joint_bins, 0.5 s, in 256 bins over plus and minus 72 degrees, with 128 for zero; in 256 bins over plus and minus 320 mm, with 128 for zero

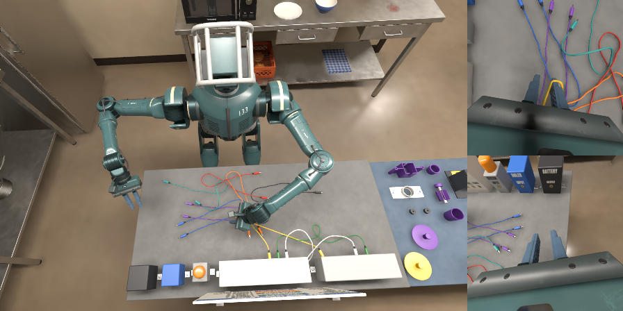R joints 119 105 -115 124 -96 56 3, 413 -411 176, 61 19 -77, 29 -96 0, 23. L joints 86 26 -101 85 -67 55 -55, 475 -5 76, -12 -52 -85, -97 25 -1, 22. Torso joints 369. Base. Camera 703 10 1159, -45 0 -89, 6 100 -2

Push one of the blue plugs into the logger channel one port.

128 129 128 128 128 128 127 52 130 118 128 126 128 133 128 51 128 128 128 128
